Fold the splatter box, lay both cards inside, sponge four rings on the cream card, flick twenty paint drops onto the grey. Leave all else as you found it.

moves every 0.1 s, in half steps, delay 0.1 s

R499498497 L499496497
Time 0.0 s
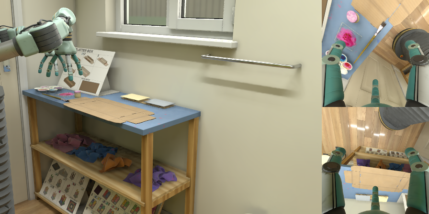C514 R397559612500600500455500589142t500418647i571541647m429541647e399514542 L348574722500600500545500411142t500582647i571459647m429459647e278526717

B502498501
B506492505
B511485510
B517477515
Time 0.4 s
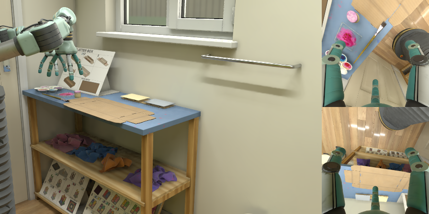C514 R399558612500600500454501589142t500418647i571541647m429541647e401514542 L348574722500600500546500411142t500582647i571459647m429459647e279526716

B523469520
B528463525
B532458528
B536453531
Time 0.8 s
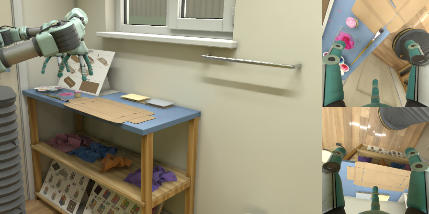C514 R412559612500600500448500586142t500418647i571541647m429541647e416514543 L355574718500600500552500414142t500582647i571459647m429459647e286526709

B539449534
B541446535
B542445536
B543444537
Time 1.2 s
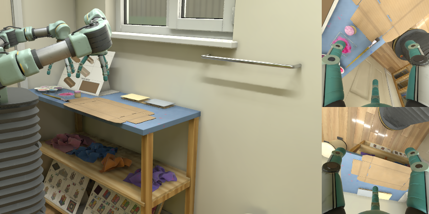C514 R433559613500600500440500580142t500418647i571541647m429541647e443514545 L366574714500600500560500420142t500582647i571459647m429459647e296526698

B543445537
B541446536
B539449533
B536453531
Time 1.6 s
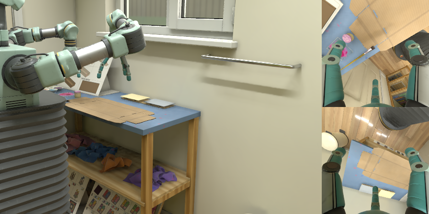C514 R455559618500600500432500573142t500418647i571541647m429541647e472514551 L377574710500600500568500427142t500582647i571459647m429459647e310526687

B532458528
B527464524
B523470520
B517477515
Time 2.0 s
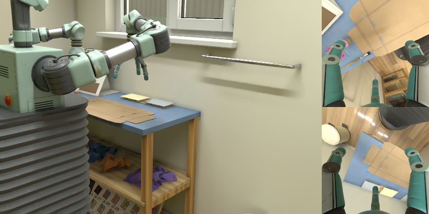C514 R471559622500600500426500567142t500418647i571541647m429541647e495514558 L386574708500600500574500433142t500582647i571459647m429459647e321526679

B511484510
B506493505
hold
hold
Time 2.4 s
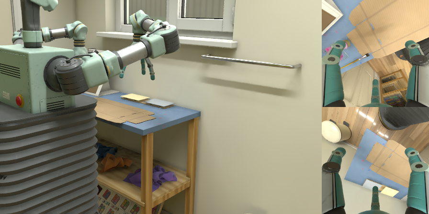C514 R476559624500600500424500565142t500418647i571541647m429541647e503514561 L389573707500600500576500435142t500582647i571459647m429459647e325526677

hold
hold
hold
hold
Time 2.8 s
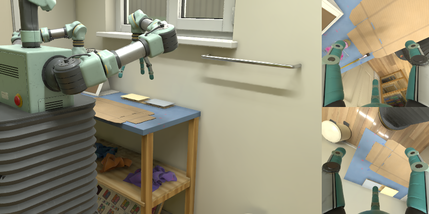C514 R475559624500600500424500565142t500418647i571541647m429541647e503514561 L388574708500600500576500435142t500582647i571459647m429459647e326526677

hold
hold
hold
hold
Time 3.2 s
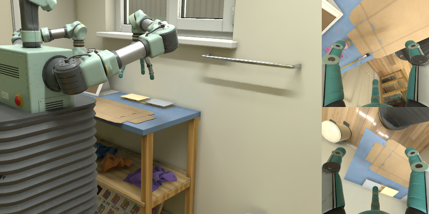C514 R475559624500600500424500565142t500418647i571541647m429541647e503514561 L388574708500600500576500435142t500582647i571459647m429459647e326526677

hold
R504504501501498498500t500506500i495497500m505497500 L504502501499492497500t500494500i495503500m505503500
R507512509501494496500t500512500i490494500m510494500 L505508509498484495500t500488500i489506500m511506500
R512524520504488495500t500511500i490494500m510494500 L511516517497472492500t500488500i490506500m510506500
R515532527506484491500t500509499i491495499m509495499 L512522524495462491500t500491500i491505500m509505500
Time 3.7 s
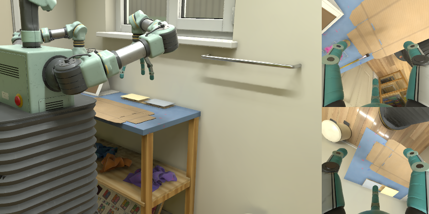C514 R476559625501600500424501565136t500424647i566538647m434538647e503514562 L389574709501600499578499437136t500576647i566462647m434462647e326527677

R521542534506480490500t500506500i491495500m509495500 L515526527495456490500t500494500i491506500m509506500
R523546539507478488500t500505500i490495500m510495500 L517528528495454490500t500495500i490506500m510506500
R525550540507478488500t500506500i490494500m510494500 L517528528495454490500t500495500i490506500m510505500
R524550542508478486500t500507500i490494500m510494500 L515528527495454490500t500493500i490505500m510505500
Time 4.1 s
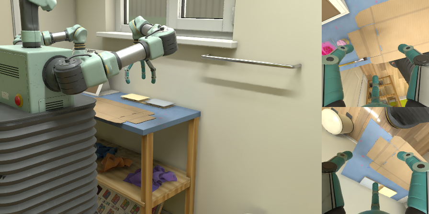C514 R479566631506600503417503556111t500434647i554531647m446531647e503517564 L391579713507600497590493457111t500565647i554469647m446469647e327531678

R524550542508476486500t500508500i490494500m510494500 L515526527494454487500t500493500i490505500m510506500
R524552542508476486500t500508500i491495500m509495500 L514528529494454487500t500492500i490506500m510506500
R526552543509476488500t500508500i496498500m504498500 L516528530494452487500t500492500i490506500m510506500
R524552542509476488500t500508500i497498500m503498500 L517528528496454488500t500491500i491505500m509505500
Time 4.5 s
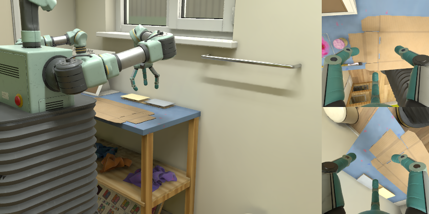C514 R483575639513599508411508545087t500443647i542525647m458525647e502522568 L394584719514599497597485483088t500557647i542475647m458476647e329536679

R526552543508476486500t500509500i498499500m502499500 L517528528495454490500t500491500i495503500m505503500
R526550543508476486500t500501500i494496499m506496499 L515528527495454490500t500491500i497502500m503502500
R526550543508476486500t500509499i484490497m516490497 L515526527496454488500t500500499i498501499m502501499
R524550542510476487500t500503500i497498500m503498500 L515528527496452488500t500493499i489506497m511506497
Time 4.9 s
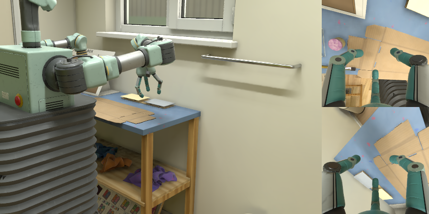C514 R488584646518597515406513533076t500452647i539522647m461522647e501528571 L397589724521598498597479509069t500546647i535480647m465480647e330540680

R524552542510476487500i504503501m496503501 L515528527494452487500t500496500i499500500m501500500
R524550542507476488500 L517528528494454487500
R526550543507478488500t500499500 L517526528494454489500t500497500i505497501m495497501
R524550542507478488500 L518526526495454490500
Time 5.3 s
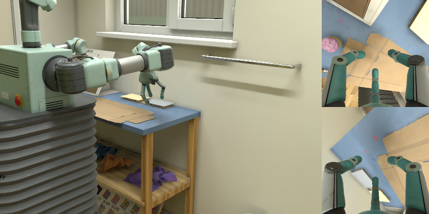C514 R492593654523595522404518520070t500456647i537521647m463521647e500534574 L400594729528596502589473536060t500541647i531482646m469482646e331545680

R520548536507480488500 L518526526495454490500t500498500
R518544526506484491500 L517528528496454488500
R509538514 L516526526496458488500
R503534503 L513528522497464490500
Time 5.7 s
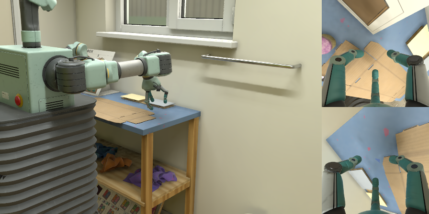C514 R496601661526593527403524509074t500455647i538523647m462523647e499540577 L403599734533594507575470559062t500539647i534480646m466480646e333549680

R501528498 L509534514498474493500
R500524496 L505542504499484497500
R501518496 L503540499
R500516496 L499534497
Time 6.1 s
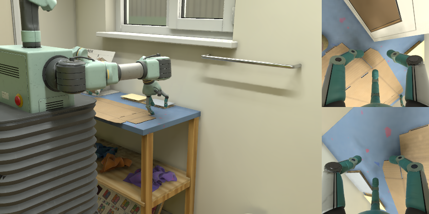C514 R496607662526592529403525508074t500455647i538523647m462523647e499544577 L405605738535593511562468571062t500539647i534480646m466480646e335554680

L499520497
hold
R501504498i502501500
Li501499501
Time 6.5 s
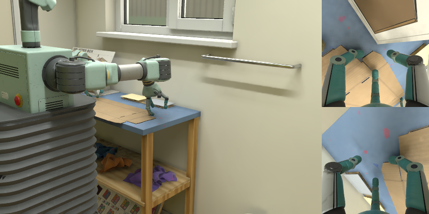C514 R496608662526592529403525508072t500455647i537522646m462523647e499545577 L404609738535593512561468572061t500539647i533481646m466480646e335556680

Ri503501501
Ri503502501 L501502496i502499502
R497502497i504502501 L498500493i502498502
R490498492 L497498486i503498502
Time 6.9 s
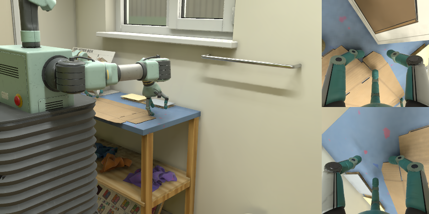C514 R496608662526592528403525508073t500455647i537522646m462523647e498545577 L404610738535593512561468572061t500539647i532482646m466480646e335556680

R493496484 L502496477
R508496473i505503501 L515496467
R527496463i505503501 L532498457i502495501
R545498456i505503501 L547498452
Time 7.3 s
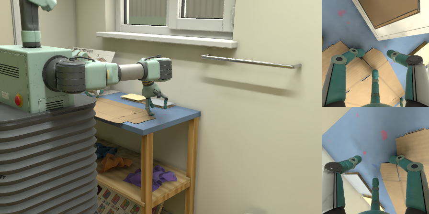C514 R496608660526592528403525508073t500455647i538522646m462523647e499545576 L405609735535593512561468572062t500539647i535483647m466480646e333556679

R548500450 L552500445i501495501
R542500441 L546500437i500496500
R526500435 L528500429i499496500
R506500429501498498500i504500501 L507502423
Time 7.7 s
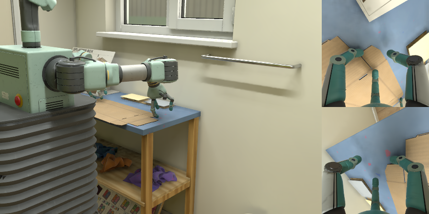C514 R503608652526592529403525508074t500455647i539524647m462523647e505545568 L413609727535593512561468572063t500539647i536481647m466480646e334557680

R494500427 L492500422
R488500427 L486500421i499497500
R489502429i505501500 L487500424498498499500
R491502436 L487500430
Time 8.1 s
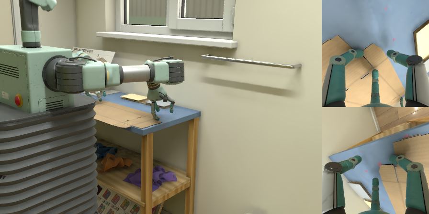C514 R503608640527592529404525507074t500455647i538522647m462523647e510544558 L412609715535593512561467572063t500539647i534480647m466480646e328557678

R494502450 L491500447i500497501
L494500465
R497500486
L498500493
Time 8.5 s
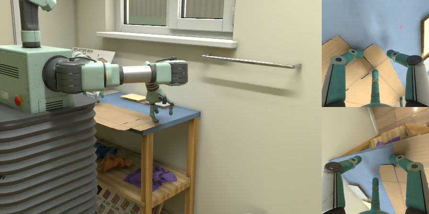C514 R502608633526592529404525507073t500455647i538522646m462523647e513544552 L411609707535593512560467573062t500539647i533480647m466480646e323558677

hold
Ri506503501
R501496496 L499498497
R507484498i506504501 L499486502
R511468500 L500472506
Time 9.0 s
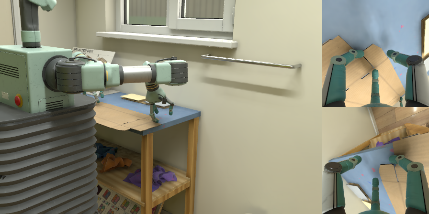C514 R502608633526592529404525507074t500455647i539522647m462523647e513544551 L411609707535593512561468573062t500539647i533480647m466480646e323558677

R501450498 L506452502i502498500
R480442490i498499500 L514442491499500502500i501502499
R440460477i496498499 L538458468496500509500i500503499
R409484464i495498499 L564482448496500516500
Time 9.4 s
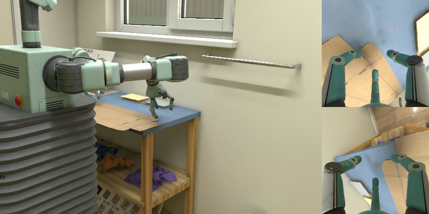C514 R501601632526592529404525507077t500455647i543524647m462523647e513540551 L412602707535593511561468573063t500539647i534479647m466480646e324555678

R384500457 L587502431494500521500
R375504453500498500500 L599510423493500523500
R369504451 L605510419492500525500
R367502450e473490558 L606510417492500527500
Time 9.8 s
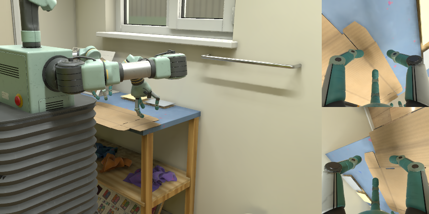C514 R483600626526592529404526507074t500455647i539523646m462523647e512538554 L426603696524597507564479574062t500539647i534480646m466480646e340553680

R367502450 L606508417492500527500
R367500450 L603506418492500525500
R369500451 L595508423493500523500
R375500453 L585512432495500519500
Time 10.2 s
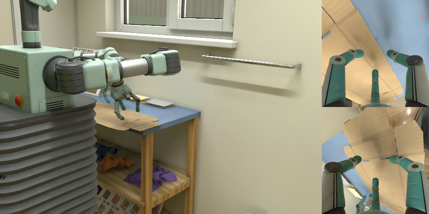C514 R461601618526592530404526507074t500455647i539523646m462523647e507536565 L443605683509600503566492575062t500539647i534480646m466480646e364550679

R397520462 L561522449497500514500
R425544473 L539530466498500510500
R460562487 L518536481
R486564497 L507536492
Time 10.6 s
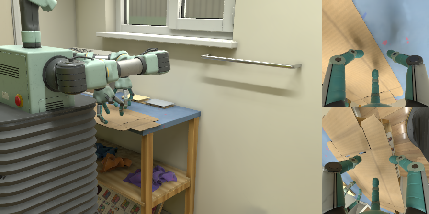C514 R445605612526592530404526507074t500455647i539523646m462523647e497538579 L453609675500600500566500575062t500539647i534480646m466480646e381550674

R509546510 L501526496
R522520521
R525490525
R523462524 Lm499500501
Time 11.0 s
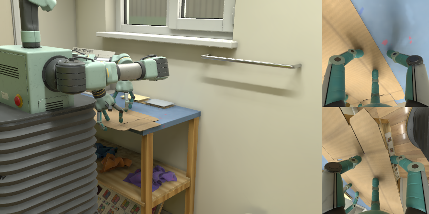C514 R446612614526592529404526507074t500455647i539523646m462523647e496545580 L454612675500600500566500575062t500539647i535480646m467480646e383552673

R516426519 Li499500501
R512394513 Li498500501
R517372517i498498500 Lm498500502
R525364529e511404468
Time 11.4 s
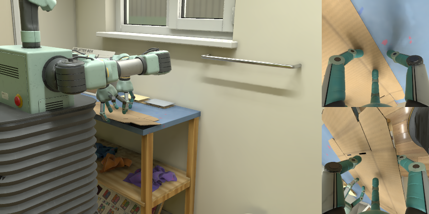C514 R448601617526592530404525506076t500455647i541524646m462523647e498538577 L454612675499600500566500575062t500539647i535480646m467481646e384552673

R539368543i497497500e508410464 L498512499i498500502
R546376552e508420462
R547398551i497497500
R539422543i496497500 Li498501501m497500501
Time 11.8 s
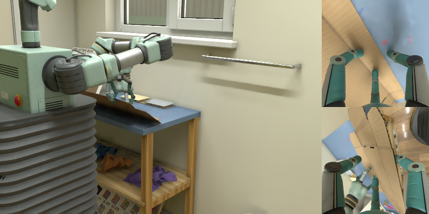C514 R455580624526592529404526506075t500455647i541523647m462523647e499523572 L454611675499600500566501575062t500539647i534480647m467480647e384552673

R526452527
Ri495497499
Ri495497499
Li497501500
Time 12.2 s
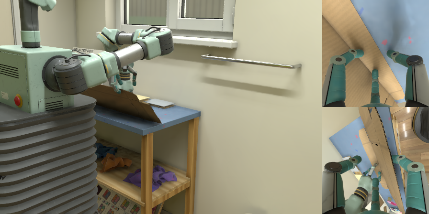C514 R459572629526592529403525506075t500455647i540523647m462523647e499517569 L454611675499600500566501575062t500539647i534480647m467480647e384551673

Ri495497499
Lm496500501
R500498500i495497499 L500498500500500500500
Ri495497499
L501498498
Ri495498499
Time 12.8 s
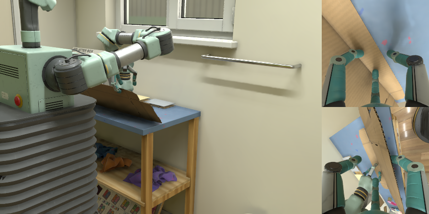C514 R459572629526592529404525506074t500455647i539522646m462523647e499517569 L454611675499600499566501575062t500539647i533480647m466481647e384551672

hold
hold
Ri496499500 L499498497500500500500i499500500
Ri496500500 Lm496499501
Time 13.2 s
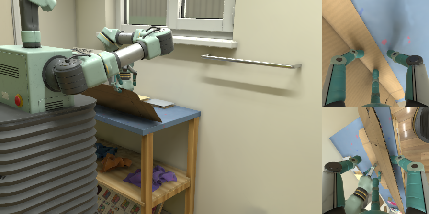C514 R459572629526592529404525506073t500455647i538521646m462523647e499517569 L454611675499600499566501575061t500539647i533481647m467481647e384551673

Ri497500500 Lm496498501
hold
hold
R489516485i498500500 Lt500502500i502498500m493497501
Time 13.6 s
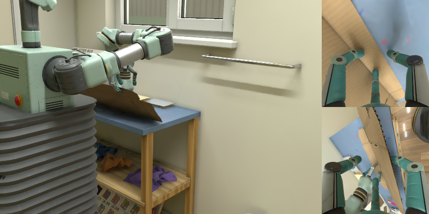C514 R459572629526592529403525506073t500455647i538522646m462523647e499517569 L454610675499600499566502575061t500539647i533481647m467481647e384550672

R475536471 Lm493496501
R460568454i499500500 L499502497i503498500
R452592447 L499500497i503498500m493496501
R452612447 L498488499503500499500i502499500
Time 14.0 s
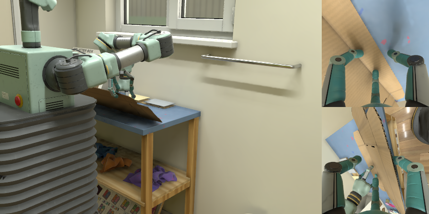C514 R455579624526592529404526506073t500455647i537523646m462523647e499520571 L454610675499600499566502575066t500541647i535480647m464480647e384551672

R459622452 L494474498
R469618464i500499501 L484456485m500499500
R479608477 L469446469501500498500i500501500m504502499
R488594487i502500500 L448458441m505502499
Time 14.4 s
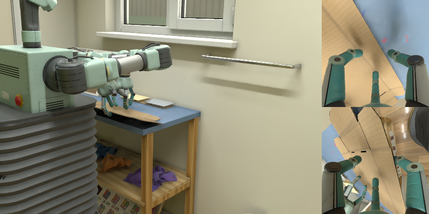C514 R449599617526592529404526507073t500455647i538522647m462523647e498533576 L453606674499600500566500575070t500541647i536479647m460477647e383549673

R491580490 L431478424
R486554482 L425498417
R477530472 L431514424
R478510474 L453530445
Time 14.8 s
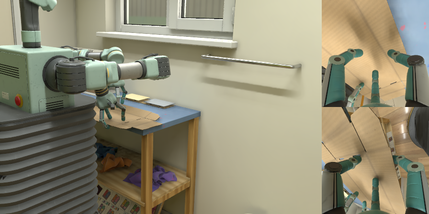C514 R447612615526592529404525506074t500455647i539522647m462523647e497543579 L442603662500600501566499575067t500541647i536480647m464479647e375547676

R487502484 L474542468
L490534487
L497520497
hold
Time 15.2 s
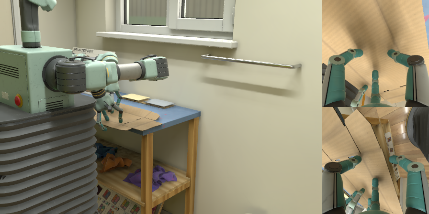C514 R445613613526592530403525506074t500455647i539522647m461522647e496545580 L438609657500600500566500575067t500541647i536480647m464479647e371552677

hold
Rm500500499
hold
hold
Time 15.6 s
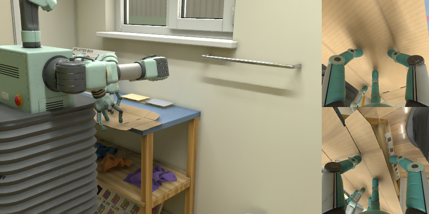C514 R445613613526592530403525506075t500455647i539522647m460523647e496545580 L438610657500600500566500575067t500541647i536480647m464479647e371553677

R499498497m501500500
L500496496
R498496495
hold
R499496497
hold
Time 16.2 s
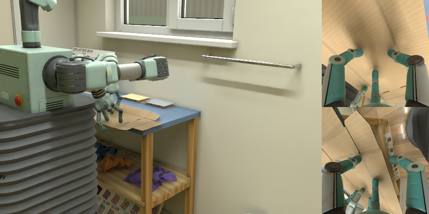C514 R445613612526592529403525506074t500455647i539522647m461523646e496545580 L438609657500600500566500575067t500541647i536480647m464479647e371553677

hold
L501512498500498500500
R500498500 L500528500
R509500510500498500500 L500542500500496500500
R518498520 L499542502
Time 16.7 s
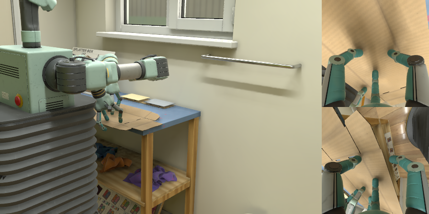C514 R445613613526592529403525506074t500455647i539522647m461523646e496545580 L438611657500600500566500575067t500541647i536480647m464479647e371554677

R523488524 L499542502i499500501
R522474526499498502500 L499542502m500501501
R518454520
R515438517 Lt500496500i495503501m504505501
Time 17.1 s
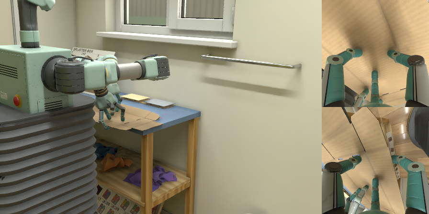C514 R447611615526592529403525505076t500455647i541524647m461523646e498544578 L438612657500600500565500576067t500540646i537479645m465478645e371555677

R520430525i494495500 Lt500493499i490505499m509507499
R527432534i490492499 Lt500491499i487507499m512509499
R539442548i488490499 Li488507499m511509499
R547456555i485488498
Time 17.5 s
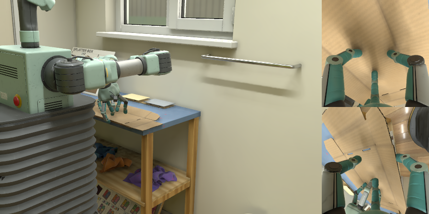C514 R450602619525592529403525505082t500455647i548530647m461523646e499538576 L439612657501600500565499576066t500539646i537478645m466478645e371555677

R551478561i483487498 Lt500495499i491507500m504504500
R551496563i481487497 Lt500497500i493505501m500500501
R549514560i480487497 Lt500498500i495504501m498499501
R544524552i480488497e503514497 Lt500498501i496503502m497498502
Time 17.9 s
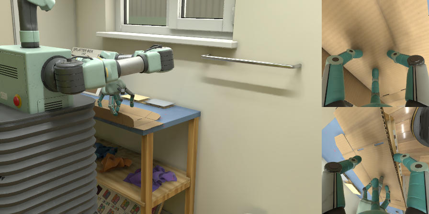C514 R457597627525593529403524505079t500455647i546526646m461523646e501535573 L439612658501600502565498576059t500539646i535479644m472484644e371555677

R531522536i481489497 Lt500499501i497502502m496497502
Lt500500501i498502502m495497502
R508506512503498497500i483490498 Li499502502
R506502507 Li499501502m494496502
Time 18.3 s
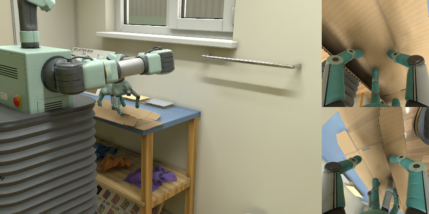C514 R462600633524593528403524505075t500455647i540522645m461523646e501537573 L439612658501600502565498576059t500539646i535479644m472484644e372555677

R494492493 Lt500501501
R480482479
R462480459i486492498
R449482444i492496499 Lm494496503
